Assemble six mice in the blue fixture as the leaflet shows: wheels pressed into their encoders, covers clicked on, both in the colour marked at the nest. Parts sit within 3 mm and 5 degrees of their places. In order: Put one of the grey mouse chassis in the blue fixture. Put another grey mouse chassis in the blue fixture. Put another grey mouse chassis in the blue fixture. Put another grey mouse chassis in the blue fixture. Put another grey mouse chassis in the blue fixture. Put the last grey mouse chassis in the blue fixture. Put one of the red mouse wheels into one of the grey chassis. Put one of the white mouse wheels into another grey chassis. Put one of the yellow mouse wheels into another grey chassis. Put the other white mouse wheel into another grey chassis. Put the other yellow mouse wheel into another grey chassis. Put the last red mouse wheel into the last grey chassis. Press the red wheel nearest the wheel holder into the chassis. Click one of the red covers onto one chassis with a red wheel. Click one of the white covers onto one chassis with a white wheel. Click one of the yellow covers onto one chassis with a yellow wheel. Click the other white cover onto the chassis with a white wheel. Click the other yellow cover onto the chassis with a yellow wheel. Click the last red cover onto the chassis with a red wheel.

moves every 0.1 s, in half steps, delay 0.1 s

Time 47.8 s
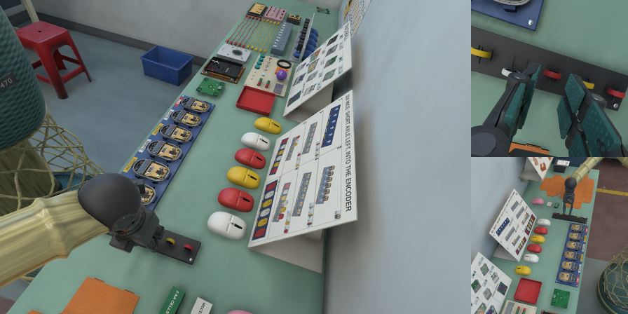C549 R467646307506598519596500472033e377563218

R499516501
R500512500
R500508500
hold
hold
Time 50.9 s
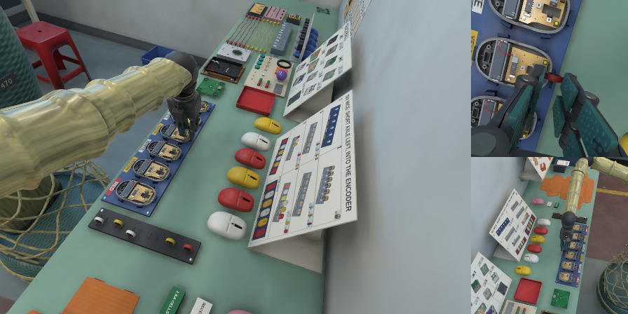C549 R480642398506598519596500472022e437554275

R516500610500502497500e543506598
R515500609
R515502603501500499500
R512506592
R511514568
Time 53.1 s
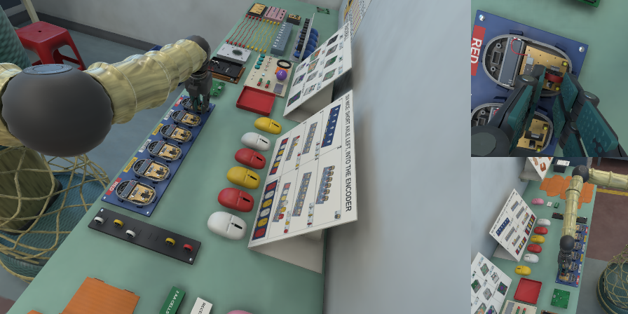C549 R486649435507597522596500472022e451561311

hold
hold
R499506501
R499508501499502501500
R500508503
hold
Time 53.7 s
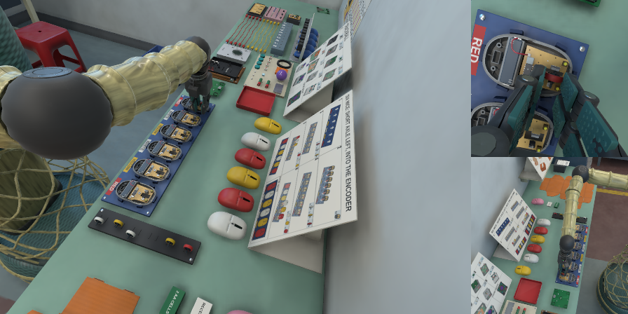C549 R486649435506597522596500471022e451562311

R501504507
R503504511501498499500
R503504514
R504506516
R504506518504498499500
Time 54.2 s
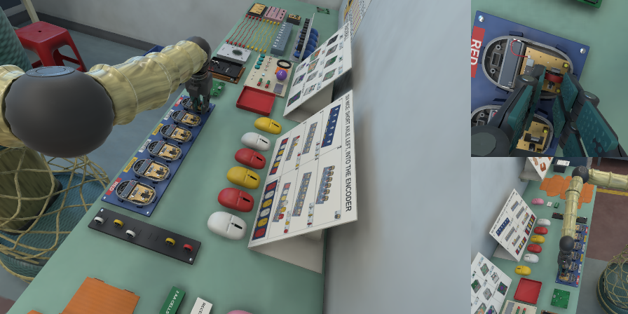C549 R486650436506597522596500472022e452562312

R504506521
R504506521
hold
R503506523
hold
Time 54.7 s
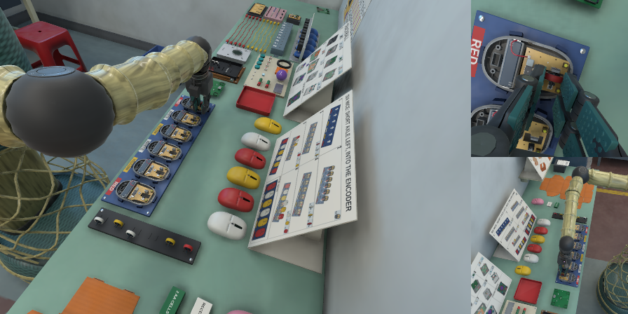C549 R486650436506597522596500472022e452562313

R504508521
R504506518
R504504513506496497500
hold
hold
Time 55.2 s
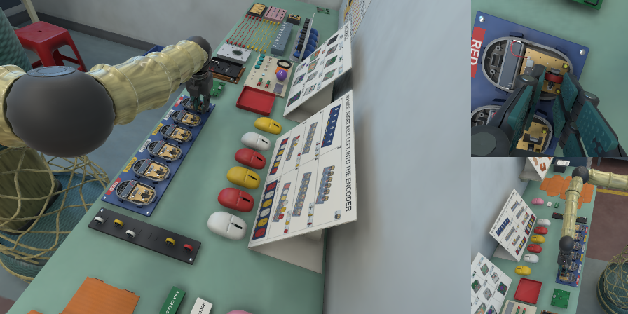C549 R486650436506597522596500473022e452562312

R501504513504500499500
R503504514
R503504517
R503504520503498500500
R504506521
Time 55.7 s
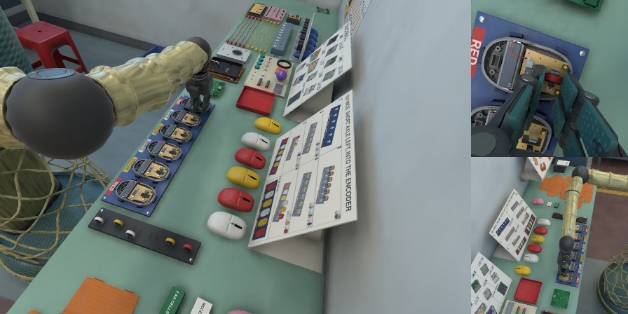C549 R486650436506597523596500474022e452563312

R504506524
hold
hold
R503504511500500500500
R501502501494500500510
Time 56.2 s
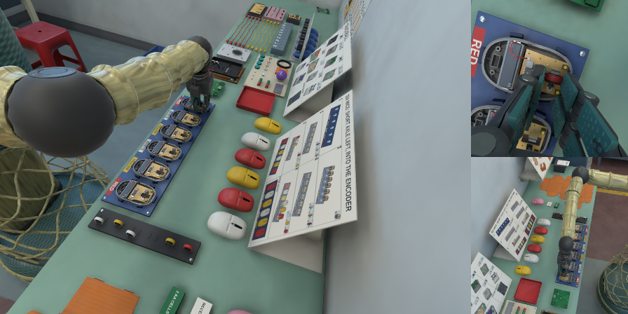C549 R486650436505597522597501474022e452563313

R500502500
hold
hold
R500500497500502500500
hold
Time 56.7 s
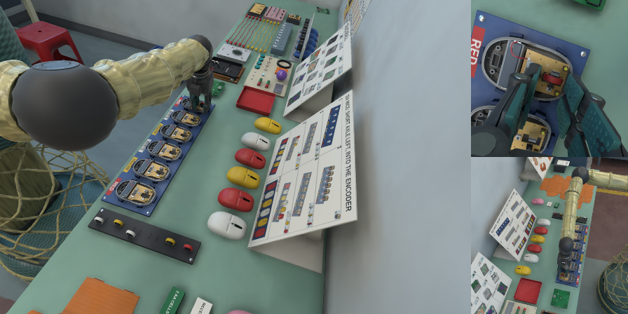C549 R486650436505598519597500475032e452562315

R500500500500500500500
hold
R500500503
hold
hold
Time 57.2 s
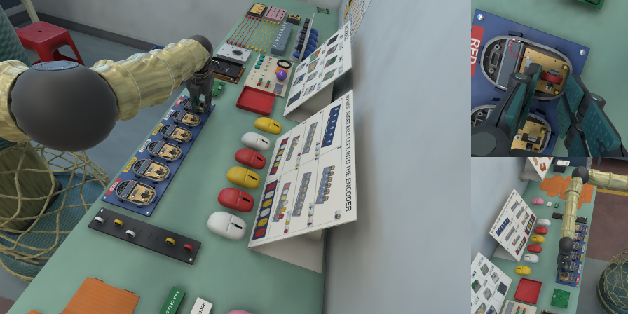C549 R486650436505598519597500474032e452562314

R500484500
R497466494
R486458469
R472464440500498500503
R465478414
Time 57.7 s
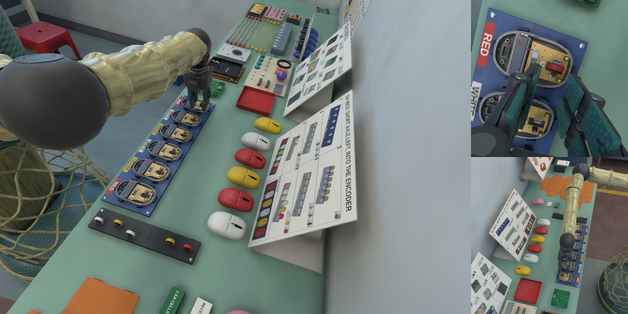C549 R484643432505598519597500474032e451558311

R458492401
R455498395e462496394
R454500394
R455502395
R455500398
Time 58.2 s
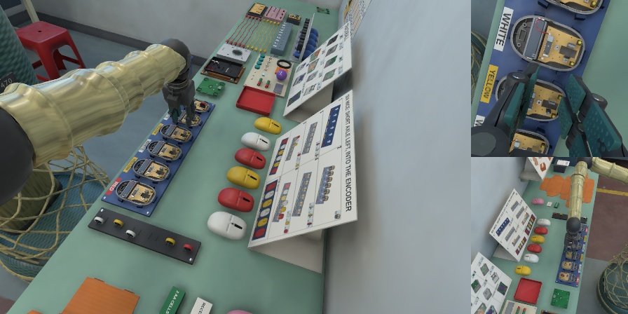C549 R473641405506598520597499475035e442554285

R454500396
R454500394
R455500395e431506402
R454500396
R454502396500498503500
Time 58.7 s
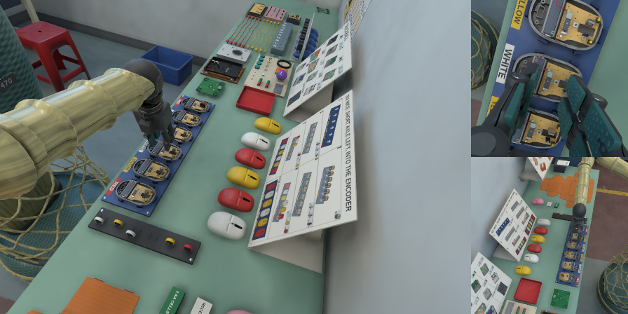C549 R460641377506598520597499475035e425553258

R455500395
R455500395
R455500395e400512416
R455502395e393518417
R454502396e389516424
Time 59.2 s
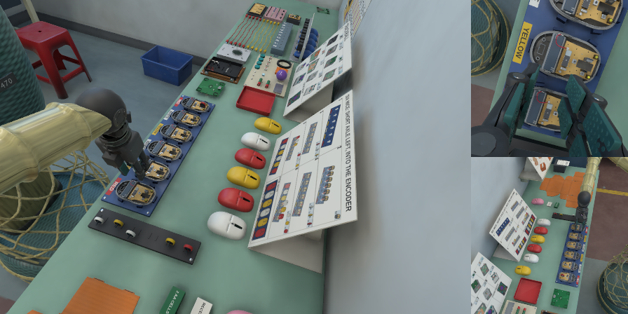C549 R448641349505598520597500476035e401554234

R454500396e383516430
R455500398e382518440
R458506404e386524447
R464512412
R473520436
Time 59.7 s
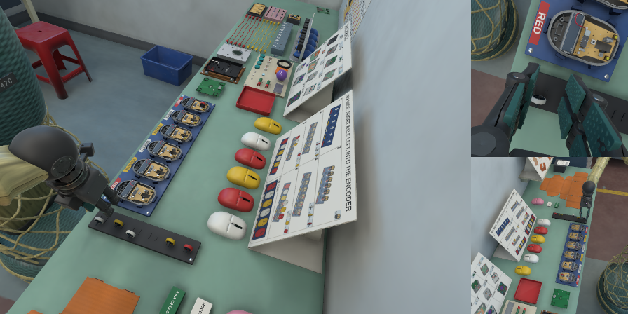C549 R437642322505598520597500475035e369560216

R482526462
R493518484
R499508496500498500500
hold
R500500500
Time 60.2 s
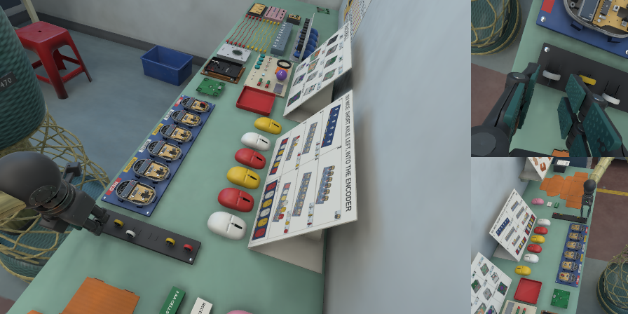C549 R434646315505598521597500476035e358564212

R500500500
R500508500
R499518501
R499520501
R500516500
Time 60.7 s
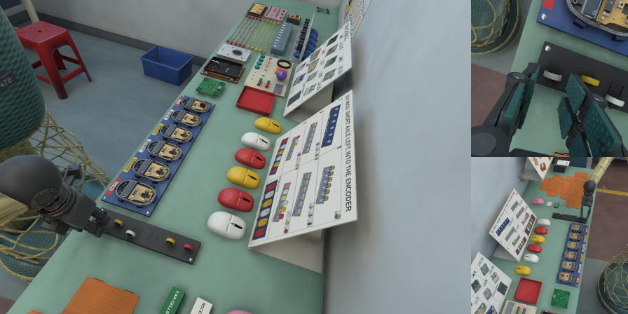C549 R433649315505598520597500476035e358564212

R500510500
R501506501
R501504501
hold
hold
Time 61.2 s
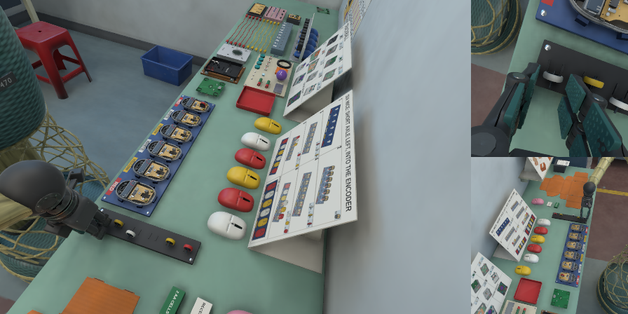C549 R434651314505598520597500476035e359565212

R499498501499502499476
hold
R499500501500500500500
R500500500
hold
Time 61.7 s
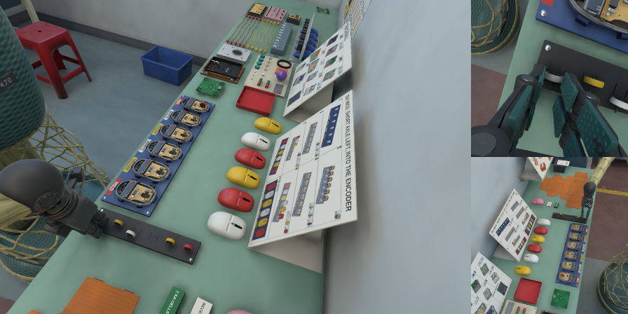C549 R434651315505598520597500476022e359565212

hold
hold
R500490503
R501480504
R508466517
R517458537
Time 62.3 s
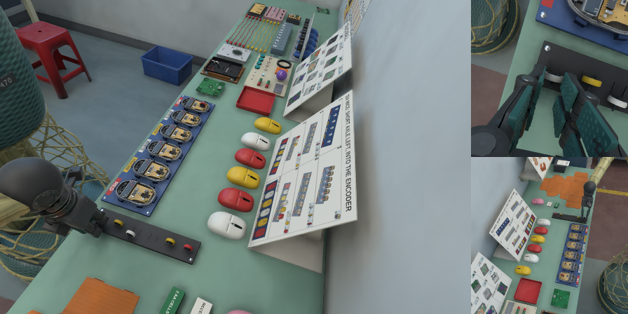C549 R434649315505598520597500476022e359564212

R529466564e575474527
R541482587e606476544
R546494598e618478554
R545498599500502500500e617480561
R543498598e610484563
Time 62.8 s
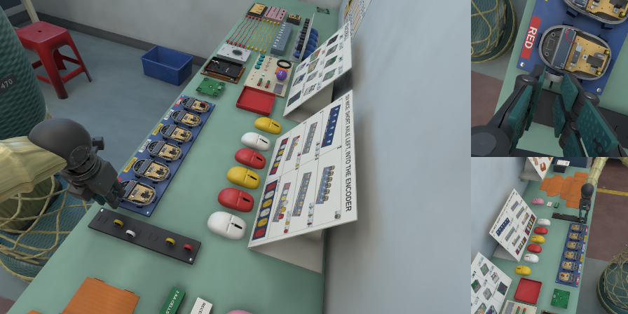C549 R442642333505598519597500476022e381558221

R545500596e604490568
R546500598e599492571
R545502599501502499500e593494574
R545500599e589494578
R545500599e583496581
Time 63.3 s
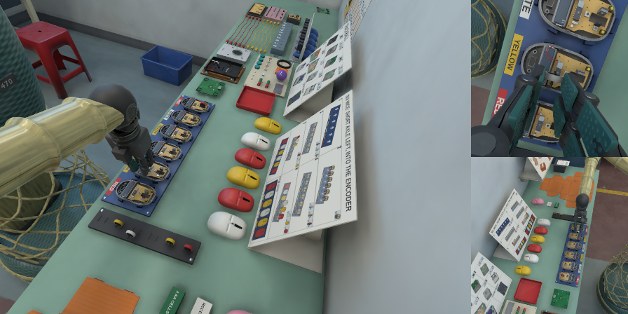C549 R454642359505598519597500474022e409554241

R546500598e577500584
R546500598501502499500e572502584
R545500596
R545500596
R545500596
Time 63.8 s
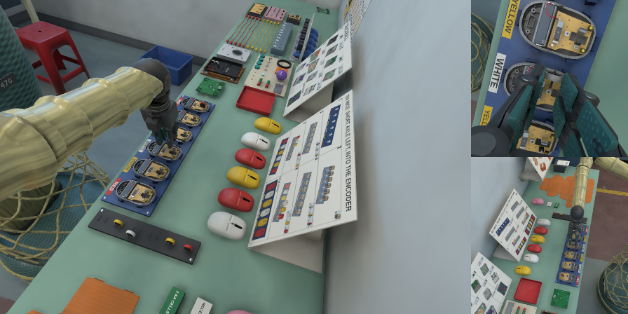C549 R466642386505598519596501473022e430553264

R546500595
R543504589501502499500
R538508578e536518571
R528514557
R518518535
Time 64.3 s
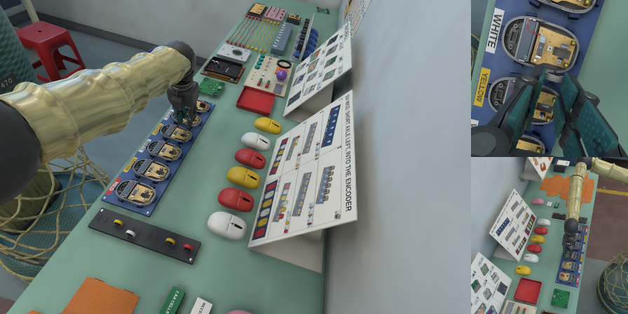C549 R477643410505598519596501473022e443555288

R508514517
R504506504
hold
hold
R499508499503502500500
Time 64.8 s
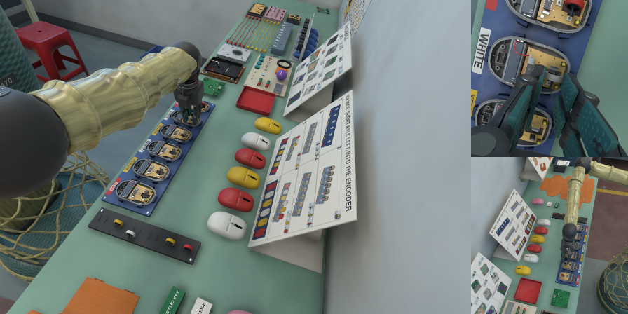C549 R480646415505598520596500473022e446558293

R499514499504502499500
R500514497504500499500
R500510497
R500508500
R500508500
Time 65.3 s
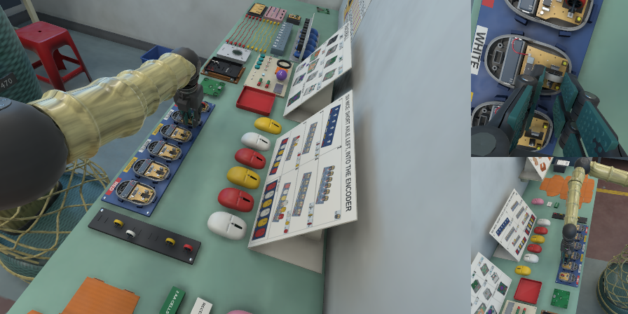C549 R480648415506597522596500472022e445560291

hold
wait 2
R500504500
R499506501
R500506503
R501506504
